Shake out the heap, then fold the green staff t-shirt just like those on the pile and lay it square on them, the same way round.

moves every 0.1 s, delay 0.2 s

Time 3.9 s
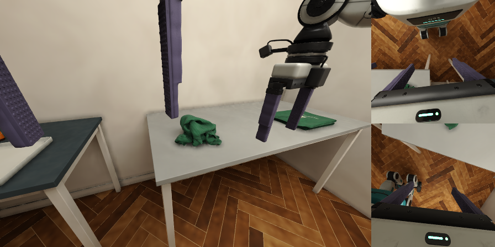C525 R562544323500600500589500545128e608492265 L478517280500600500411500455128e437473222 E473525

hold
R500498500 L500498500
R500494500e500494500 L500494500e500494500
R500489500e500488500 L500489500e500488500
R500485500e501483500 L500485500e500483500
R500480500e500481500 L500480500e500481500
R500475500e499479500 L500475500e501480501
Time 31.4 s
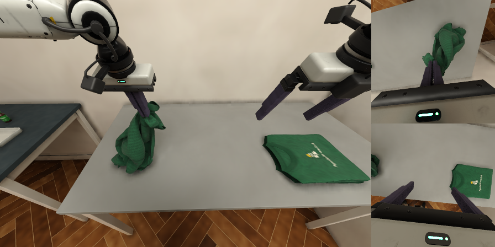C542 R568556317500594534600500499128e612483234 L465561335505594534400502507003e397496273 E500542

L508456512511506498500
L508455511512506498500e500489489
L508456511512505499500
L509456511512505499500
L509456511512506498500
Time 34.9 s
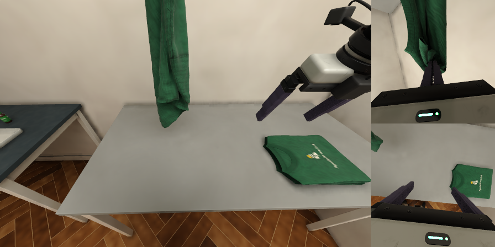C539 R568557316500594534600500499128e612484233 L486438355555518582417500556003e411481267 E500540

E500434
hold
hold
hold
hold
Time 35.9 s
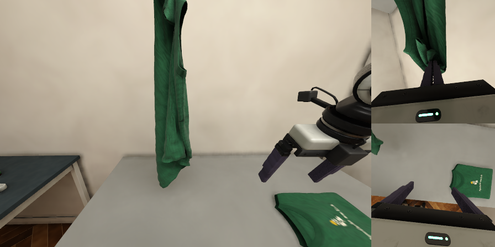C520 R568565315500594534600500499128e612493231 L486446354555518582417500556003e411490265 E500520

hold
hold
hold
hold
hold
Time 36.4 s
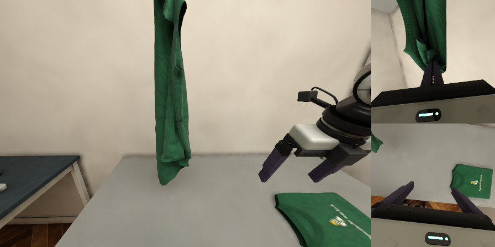C520 R568565315500594534600500499128e612493231 L486446354555518582417500556003e411490265 E500520

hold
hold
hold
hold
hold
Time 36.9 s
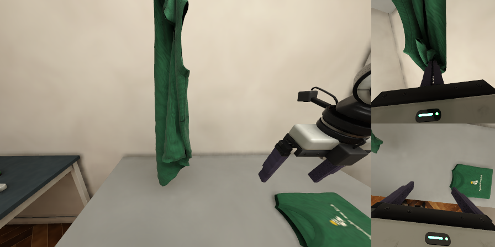C520 R568565315500594534600500499128e612493231 L486446354555518582417500556003e411490265 E500520

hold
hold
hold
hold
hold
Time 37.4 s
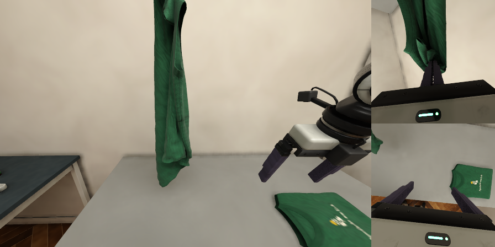C520 R568565315500594534600500499128e612493231 L486446354555518582417500556003e411490265 E500520

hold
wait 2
R484490501506496502460
R467479503512492503460
R461474503515490504460
R460475503515490504460
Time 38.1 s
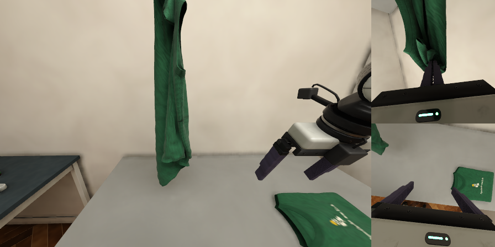C520 R561561315496591542600502505123e611492229 L486446354555518582417500556003e411490265 E500520

R461475503514490504460
R461475503514490504462e502502500
R461475502514490505500e503503502
R462475502514490505500e498498500
R461474502514490504500e495495499
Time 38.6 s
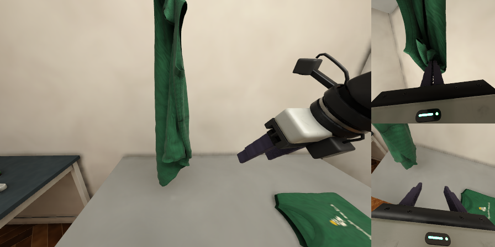C520 R539547317480575563597505525052e611491227 L486446354555518582417500556003e411490265 E500520

R460474502514490504500e497498506
R461474502514490505500e497499508
R462474502514490505500e497499511
R461474501515490504500e495498512
R463476500514491504500e496500516
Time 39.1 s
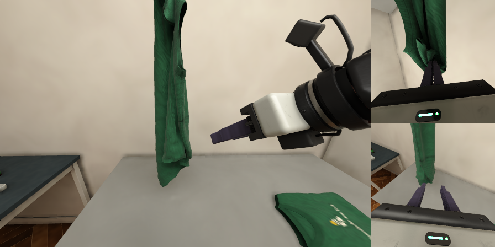C520 R518533318462554575590503543050e608489230 L486446354555518582417500556003e411490265 E500520

R477485499508494503500e499502512
Re501502505
hold
R501500500
hold
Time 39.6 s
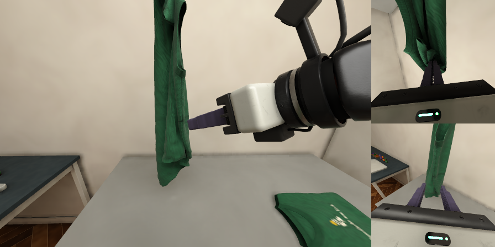C520 R507526318453543578586500551050e607489234 L486446354555518582417500556003e411490265 E500520

hold
hold
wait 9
R505500502501503500494 L508499499
R511499503502505501500 L515499500
R513499503503506501500 L519500500
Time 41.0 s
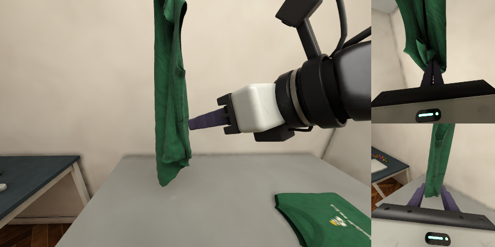C520 R509526319455542579587500550050e607489234 L487446353555518582417500556003e412490265 E500520

R513499504503506501500 L519500500
R511499504502506501500 L517499500501500499500
R512499504502506501500 L516499501
R512499503502506501500 L518500500
R512499503502506501500 L518500500
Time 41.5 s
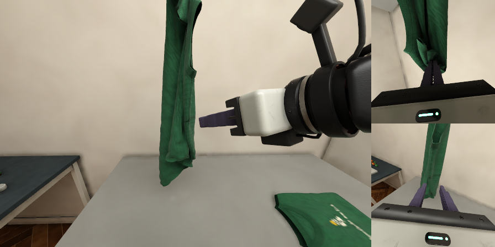C520 R515526321463538585592500540044e608489232 L497446354555517582417500556003e418488266 E500520

R512498503502506501500 L518499500e514495498
R512499503502506501500 L517499500
R512499503502506501500 L517500500
R512499503502506500500 L518499500
R512499503503506500500 L518499500
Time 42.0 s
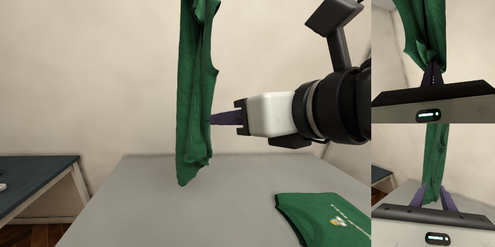C520 R522525322472533590596500529044e608489230 L507446354555517582417500556003e425486266 E500520

R511499503502505501500 L516499500
R507499502501503501500 L510500500
hold
hold
hold
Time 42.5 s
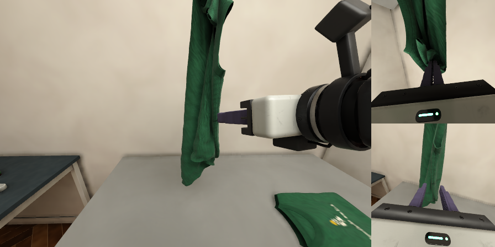C520 R526524324478530593597501522044e607489229 L513446354555517582417500556003e431485266 E500520

hold
hold
hold
hold
hold
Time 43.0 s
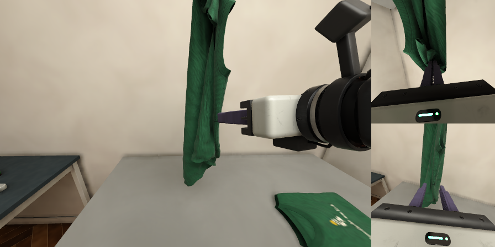C520 R526524324479531593597500522044e607489229 L513446354555517582417500556003e431485266 E500520

hold
hold
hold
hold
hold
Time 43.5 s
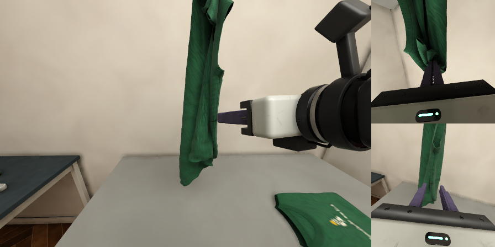C520 R526524324479531593597500522044e607488229 L513446354555517582417500556003e431485266 E500520

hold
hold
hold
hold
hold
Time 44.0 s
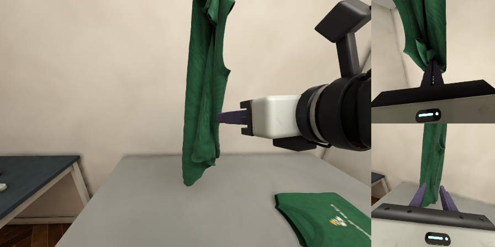C520 R526524324479531593597500522044e607488229 L513446354555517582417500556003e431485266 E500520

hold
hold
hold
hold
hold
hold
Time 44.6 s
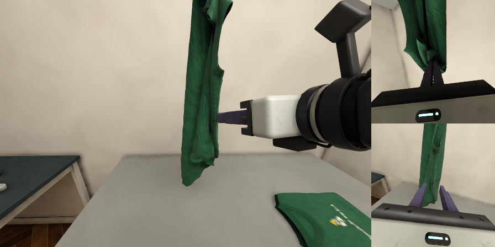C520 R526524324479531593597500522044e607488229 L513446354555517582417500556003e431485266 E500520

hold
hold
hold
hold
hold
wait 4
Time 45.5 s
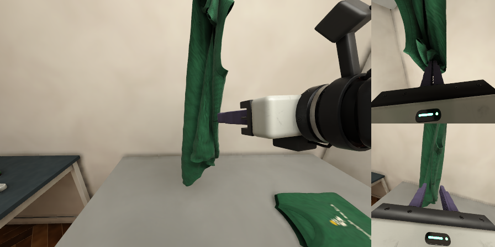C520 R526524324479531593597500522044e607489229 L513446354555517582417500556003e431485266 E500520

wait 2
R499502507e500502512
R498504513e500505521
R497505516e497504520
R497504516e495502516
R496503514500500499500e496503517
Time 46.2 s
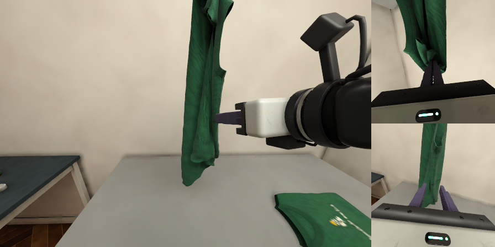C520 R526526328479531593598500522044e607490236 L513447354555517582417500556003e431485266 E500520

R497503514e498506520
R497504515e498505518
R497504516e496503514
R497504515e497506515
R497503515e499509518
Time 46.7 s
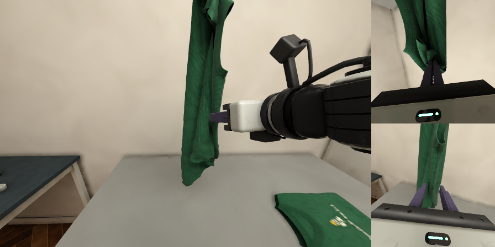C520 R524528337479531593598500522044e605492245 L513447354555517582417500556003e431485266 E500520

R497504515e498507516
R497504514
R498502508
hold
hold
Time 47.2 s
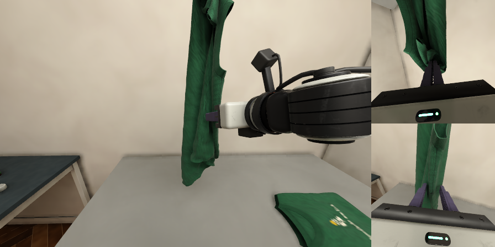C520 R522530344479531593598500522044e604494252 L513447354555517582417500556003e431485266 E500520

hold
R500500500
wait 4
R500500500500500500460
R500500500500500500460
R500500500500500500460
hold
hold
R500500500500500500477
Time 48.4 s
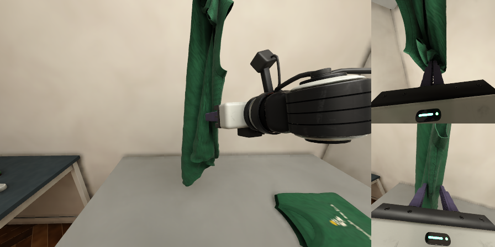C520 R522530344479531593598500522023e604494252 L513446354555517582417500556003e431485266 E500520

hold
hold
hold
hold
hold
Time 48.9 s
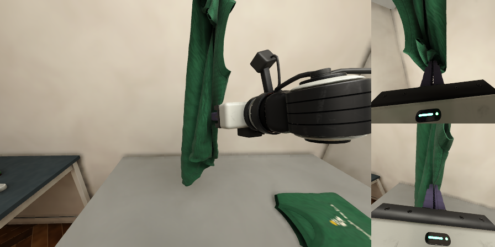C520 R522530344479531593598500522003e604494252 L513446354555517582417500556003e431485266 E500520

hold
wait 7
R512492502501496494500 L485500498498499501500
R525485505502492488500 L469501497496497502500
R529482505503491486500 L463501496496496503500
R529482505503491485500 L464502496496496503500
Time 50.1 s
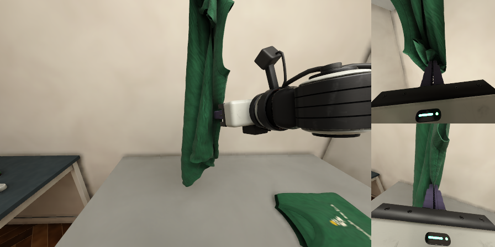C520 R528527345476532592596491528003e609496247 L506447353553520582416501554003e427485265 E500520

R527478506502491484500e516509481 L465507498495496502500
R525474505502491485500 L467511499495496502500
R524472504503491485500 L468513499495496503500
R523471504503491485500 L469513498495496503500
R518473504502492487500 L475513498496496502500
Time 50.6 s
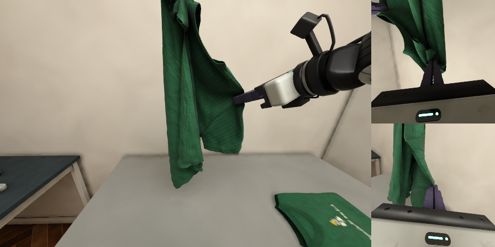C520 R542514348470535589583464543003e618501237 L488451352545530584412501547003e418486262 E500520

R512475503502493488500 L482514499497496502500
R510476503502493489500 L485515500497497502500
R510476503502494490500 L485514499496497502500
R510476503502494490500 L485514499496497501500
R509475502502494490500 L486515499497497501500
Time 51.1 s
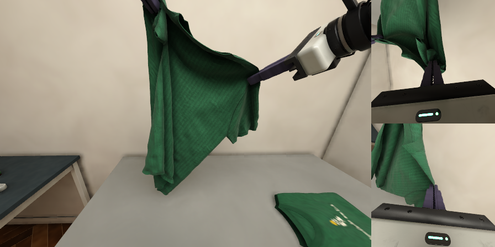C520 R550500350466539585567447552003e617501238 L477459352538537584409500541003e410487261 E500520

R506474502502493490500 L488516500497497502500e489502495
R503472503502493490500 L491517500497497502500e492501496
R502472503502494490500 L492517499497497502500e493503497
R502472502502494490500 L492518499496497502500e493504498
R502472503502494491500 L492518499496497501500e493503499
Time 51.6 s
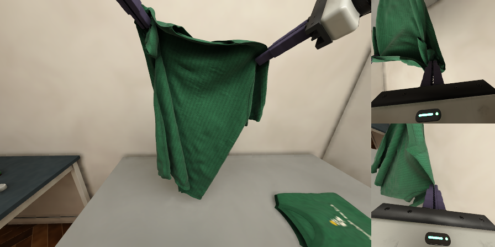C520 R553485351463544582548434558003e612497243 L471468351533543584407500536003e405489259 E500520

R502474503502494491500 L494517499497498501500e493503499
R501484501 L496510500498499501500
hold
R501499500501500500500
hold
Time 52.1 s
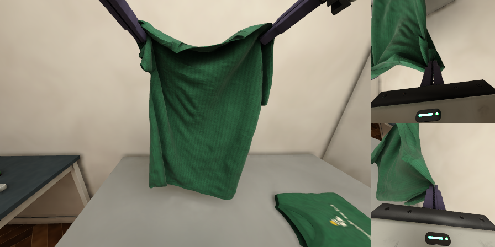C520 R554475352462547580535428559003e605492247 L468475351529548583406500533003e403490259 E500520

L500500500
hold
hold
hold
hold
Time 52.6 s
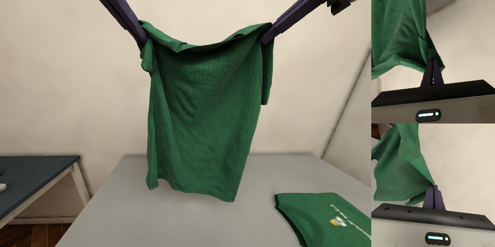C520 R554475352462547580535428559003e605492247 L468475351529548583406500533003e403490259 E500520

hold
hold
L500500500501499500500
hold
L500499499500500500500
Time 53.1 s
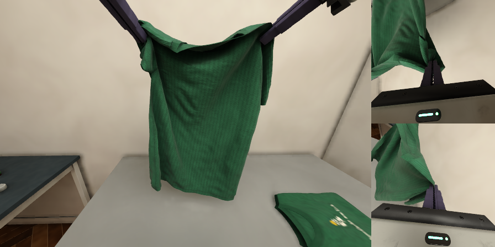C520 R554475352462547580535428559003e605492247 L468475351529547583406500533003e402490259 E500520

hold
L500500500
hold
L500500500
hold
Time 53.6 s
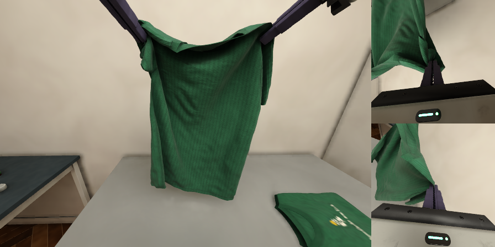C520 R554475352462547580535428559003e605492247 L468475351529547583406500533003e402490259 E500520

hold
hold
hold
hold
hold
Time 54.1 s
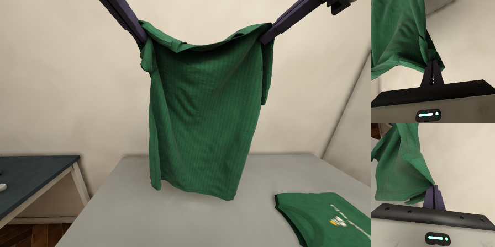C520 R554475352462547580535428559003e605492247 L468475351529547583406500533003e402490259 E500520

hold
hold
hold
hold
hold
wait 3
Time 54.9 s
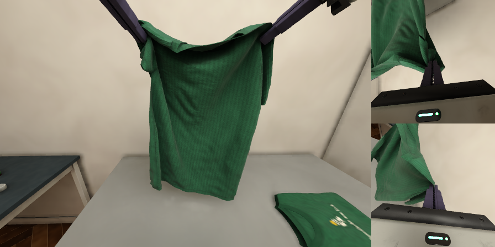C520 R554475352462547580535428559003e605492247 L468475351529547583406500533003e402490259 E500520

hold
hold
R492502495497501503500 L494501505
R483503490493501506500 L489503510500499500500
R479504488492501507500 L486504513500498500500
R479504489492502507500 L486504513501498500500
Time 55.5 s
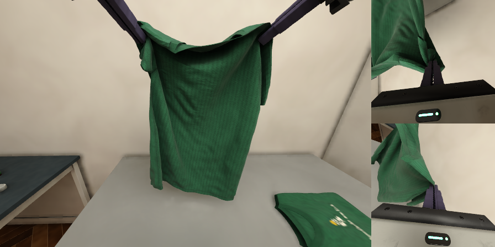C520 R550476350460549578539432562003e604491247 L466475353529548583406500533003e402491260 E500520

R481504488492502508500 L488503512501498500500
R480503488492501508500 L487504512
R480503488493501508500 L487504512500498500500
R480504489493502508500 L487504512
R480504488492501508500 L488503512500498500500
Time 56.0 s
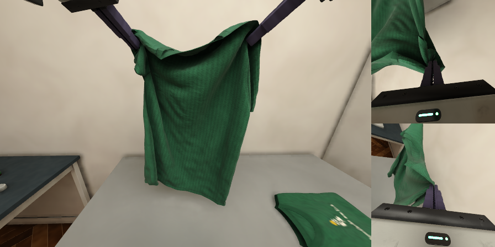C520 R539478344456553572550449569003e601489246 L459478360526547584404500530003e400493262 E500520

R480504488492501507500 L487503512
R480504489492501507500 L488503512501499500500
R480503488492502508500 L487503512501498500500
R480503488492502508500e498501504 L487504512
R480503488493501508500e499503507 L488504512500498500500
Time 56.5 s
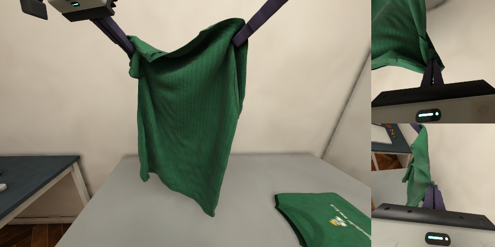C520 R528480337450557565559467574003e599487246 L452480367524547585404499527003e400495264 E500520

R480504489492501508500e499502505 L487503512
R480503488492501508500 L488503512
R480503488492502508500 L487504512501498499500
R481505489493502507500e499502504 L488505511
R490511494495501505500e505507507 L495511509500499500500
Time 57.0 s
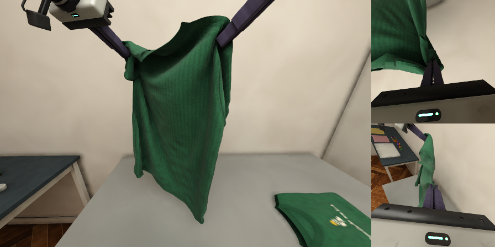C520 R517482331443558559565488575003e598487248 L445482374522547586403500525003e400498266 E500520

R499519501496501502500e509509505 L502519508
R504522503497501501500e510508502 L506523507
R504523503497502500500e509507501 L506522505
R503522503497502500500 L505522505
R502522502497502500500 L505522506
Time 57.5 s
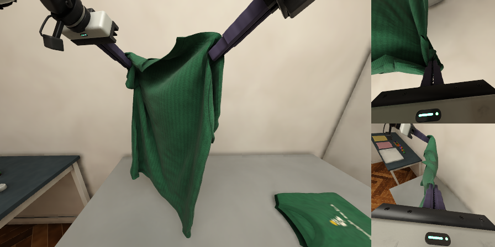C520 R515492330442560556568496574003e601491250 L445492378521547586403500524003e397501267 E500520

R503522503497502501500 L506523506
R504522504497501501500 L506523506
R508522509497501501500 L508523508499500500500e500504503
R512523515496502501500 L511524510
R514523518496503501500 L513524512499500501500
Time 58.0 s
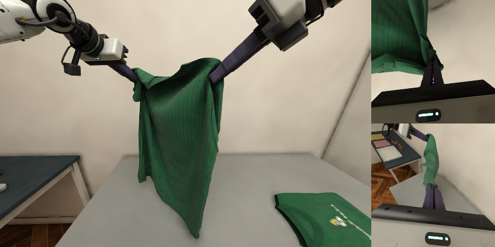C520 R517504333443562554570501572003e606495251 L449504382521547586403500524003e395505269 E500520

R514522518496502501500 L512525512498500501500
R513522517496502501500 L512525511
R514522518496503501500 L512524511499500500500
R514522518496503501500 L512525512498500500500
R514522518496502501500 L512524512
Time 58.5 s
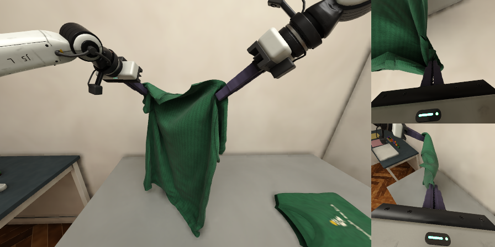C520 R525517343445565552573508568003e608500255 L455518388521550584403500524003e398508275 E500520

R514522518496502502500 L512525512498500501500
R513522517496502502500 L512525511
R513522517497502501500 L512524511499500500500
R513522517497503501500 L512524511499499500500
R514522518496503501500 L512525512498499500500
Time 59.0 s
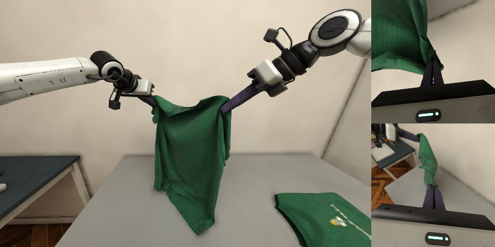C520 R532529353445567549575515565003e609505260 L462532395521553582403500524003e404512281 E500520

R514522518496502501500 L512525512498500501500
R513522518496502501500 L511525512
R513522517496502501500 L512524511499500500500e514506509
R513522517496502501500 L513524511498500500500
R513521516497503501500 L511522510
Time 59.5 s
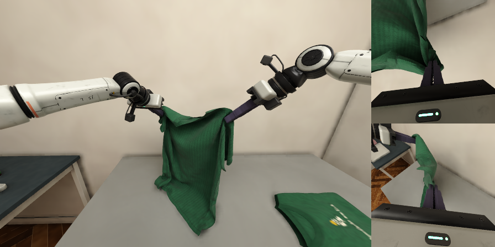C520 R540542363445570545577521560003e608511265 L469546401520556581403500524003e411517286 E500520

R508513510498502501500 L506515506
L501504502500500500500
hold
hold
hold
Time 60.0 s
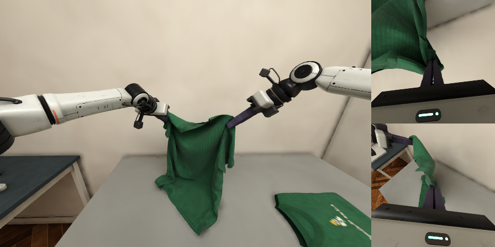C520 R543547367445571544578524558003e608513268 L472552404520557580403500524003e415520289 E500520

hold
E500512
E500535
E500560
E500569
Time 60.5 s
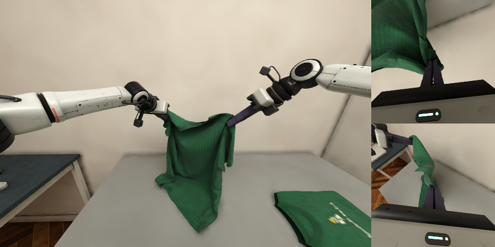C523 R543546367445571544578524558003e608512268 L472551404520557580403500524003e415518289 E500523

L500500500 E500556
hold
hold
hold
hold
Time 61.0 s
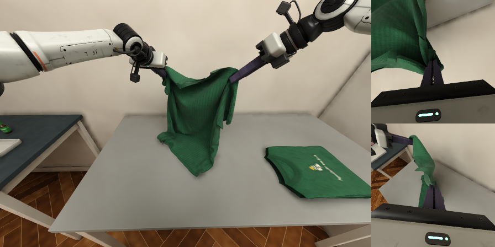C538 R543540369445571544578524558003e608506270 L472544406520557580403500524003e415512291 E500538

hold
hold
hold
hold
hold
